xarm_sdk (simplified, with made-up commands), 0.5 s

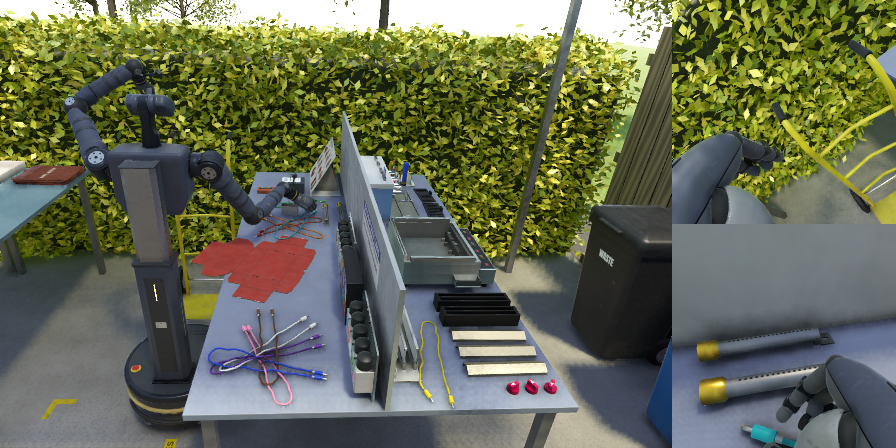R 516 -662 47, 55 -28 -79, -46 -89 0, 10, tips 15 29 124, 15 64 125, 6 44 74, -10 40 66, -22 39 60. L 530 143 590, 0 0 -100, -100 0 0, 96, tips 15 12 123, 21 -106 124, 4 -106 125, -13 -107 122, -28 -104 102. Base. Camera -1732 -629 1081, 89 -7 -45, -6 -100 4
right.set_servo_cartesian([516.4, -661.9, 46.6, 179.9, -38.0, -27.3])
right.set_gripper_position(91)
right.move_thumb(15.1, 28.8, 124.4)
right.move_index(15.2, 64.4, 125.2)
right.move_middle(6.0, 43.7, 74.2)
right.move_ring(-9.8, 40.1, 66.1)
right.move_little(-21.5, 39.1, 59.8)
left.set_servo_cartesian([529.6, 142.5, 589.5, 180.0, 0.0, -90.0])
left.set_gripper_position(850)
left.move_thumb(15.1, 12.0, 123.1)
left.move_index(21.1, -105.6, 124.2)
left.move_middle(4.0, -106.2, 125.3)
left.move_ring(-12.5, -106.9, 121.5)
left.move_little(-28.1, -104.4, 102.2)
base.move(0.0, 0.0, 0.0)

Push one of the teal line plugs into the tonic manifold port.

right.set_servo_cartesian([523.1, -673.9, 37.4, 179.9, -38.0, -27.9])
right.set_gripper_position(92)
right.move_thumb(15.5, 28.4, 124.1)
right.move_index(15.5, 64.3, 124.9)
right.move_middle(5.9, 43.6, 74.5)
right.move_ring(-9.9, 40.1, 66.3)
right.move_little(-21.4, 39.1, 59.9)
left.set_servo_cartesian([529.7, 142.7, 589.5, 180.0, 0.0, -90.0])
base.move(0.1, 0.0, 0.0)
